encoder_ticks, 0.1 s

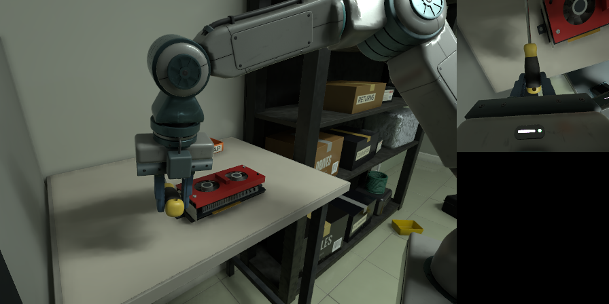R joints -8 33 47 84 -35 69 -89, 521 341 108, 18 -1 -98, -49 -87 -8, 30. Torso joints 342. Base. Camera 228 559 332, 58 -74 -35, -78 -62 0
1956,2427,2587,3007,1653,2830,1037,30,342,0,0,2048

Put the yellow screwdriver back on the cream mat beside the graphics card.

1929,2425,2536,2986,1663,2856,1179,0,342,0,0,2048
